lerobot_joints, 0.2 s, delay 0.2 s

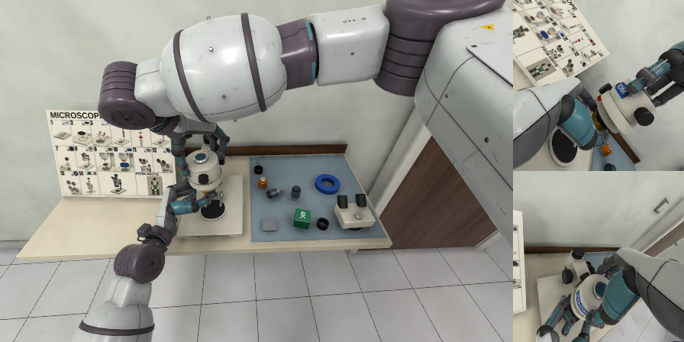R joints 132 8 -103 100 74 -104 136, 689 119 974, 2 1 -100, 68 -74 1, 80, tips 20 6 153, 35 106 155, 9 107 154. L joints 23 13 -4 120 41 -25 62, 689 124 865, 52 -85 -5, -85 -52 -1, 25, tips 22 -26 153, 23 -87 155, 9 -56 79. Torso joints 396. Base. Head -3 43. Camera 232 -3 1352, 73 -4 -68, -5 -100 0
{"right_j1.pos": 131.8, "right_j2.pos": 8.1, "right_j3.pos": -102.6, "right_j4.pos": 99.6, "right_j5.pos": 73.6, "right_j6.pos": -104.4, "right_j7.pos": 136.4, "right_grip.pos": 67, "right_thumb_x.pos": 19.9, "right_thumb_y.pos": 6.5, "right_thumb_z.pos": 153.2, "right_index_x.pos": 34.9, "right_index_y.pos": 105.9, "right_index_z.pos": 154.7, "right_middle_x.pos": 8.6, "right_middle_y.pos": 106.9, "right_middle_z.pos": 154.1, "left_j1.pos": 22.6, "left_j2.pos": 13.4, "left_j3.pos": -3.5, "left_j4.pos": 119.8, "left_j5.pos": 41.1, "left_j6.pos": -24.9, "left_j7.pos": 62.3, "left_grip.pos": 21, "left_thumb_x.pos": 21.6, "left_thumb_y.pos": -25.8, "left_thumb_z.pos": 152.6, "left_index_x.pos": 22.6, "left_index_y.pos": -86.9, "left_index_z.pos": 154.9, "left_middle_x.pos": 8.9, "left_middle_y.pos": -55.8, "left_middle_z.pos": 79.0, "t1.pos": 396.1, "forward.pos": 0.0, "left.pos": 0.0, "turn_left.pos": 0.0, "pan.pos": -3.0, "tilt.pos": 42.8}

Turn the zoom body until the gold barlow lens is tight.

{"right_j1.pos": 133.6, "right_j2.pos": 6.9, "right_j3.pos": -104.2, "right_j4.pos": 98.5, "right_j5.pos": 76.4, "right_j6.pos": -104.1, "right_j7.pos": 137.9, "right_grip.pos": 54, "right_thumb_x.pos": 23.7, "right_thumb_y.pos": 26.3, "right_thumb_z.pos": 152.2, "right_index_x.pos": 33.1, "right_index_y.pos": 94.7, "right_index_z.pos": 154.2, "right_middle_x.pos": 8.6, "right_middle_y.pos": 98.3, "right_middle_z.pos": 153.3, "left_j1.pos": 22.7, "left_j2.pos": 13.3, "left_j3.pos": -3.4, "left_j4.pos": 120.0, "left_j5.pos": 41.0, "left_j6.pos": -25.2, "left_j7.pos": 62.4, "left_grip.pos": 8, "left_thumb_x.pos": 24.3, "left_thumb_y.pos": -44.1, "left_thumb_z.pos": 148.9, "left_index_x.pos": 25.2, "left_index_y.pos": -68.4, "left_index_z.pos": 150.5, "left_middle_x.pos": 8.9, "left_middle_y.pos": -54.9, "left_middle_z.pos": 79.6, "t1.pos": 395.1, "forward.pos": -0.1, "left.pos": 0.1, "turn_left.pos": 0.0, "pan.pos": -2.9, "tilt.pos": 42.8}
